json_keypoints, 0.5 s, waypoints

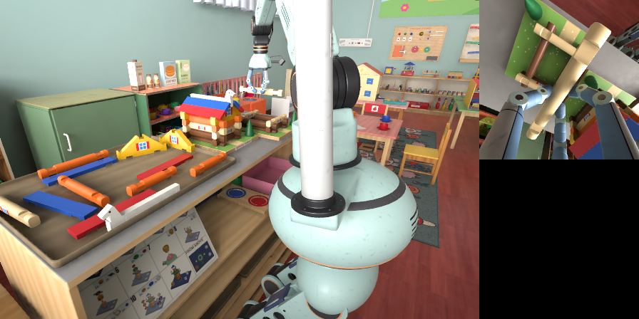R 366 -446 1012, -1 -4 -100, 3 100 -4, 25, tips 0 -20 149, 18 11 146, -17 12 145. Base. Camera -201 616 1197, 49 -78 -40, -84 -54 1
{"arm": {"points": [367.0, -441.8, 1131.8, 365.2, -468.8, 1012.8, 366.4, -424.0, 1011.0], "thumb": [0.0, -19.8, 148.7], "index": [17.7, 11.4, 145.8], "middle": [-16.6, 11.9, 145.2]}, "base": [0.0, 0.0, 0.000]}

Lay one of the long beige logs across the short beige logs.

{"arm": {"points": [366.8, -516.7, 1058.6, 365.4, -537.9, 939.6, 366.4, -508.0, 938.0], "thumb": [0.0, 7.8, 133.7], "index": [11.1, -6.4, 139.0], "middle": [-10.6, -5.9, 138.6]}, "base": [0.2, 0.0, 0.000]}
